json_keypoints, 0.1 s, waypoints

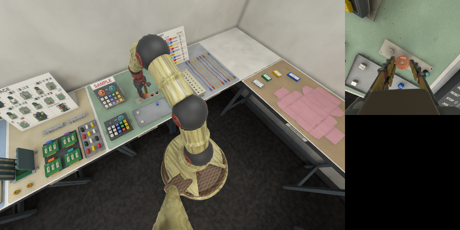R 656 -42 62, 0 0 -100, 45 -90 0, 44. Camera 30 151 885, 35 -28 -89, -62 -79 0
{"arm": {"points": [656.0, -42.1, 182.1, 641.7, -13.6, 62.0, 670.3, -71.3, 62.2]}}

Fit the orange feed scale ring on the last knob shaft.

{"arm": {"points": [649.2, 1.4, 201.9, 637.1, 28.6, 81.9, 660.8, -26.3, 82.0]}}
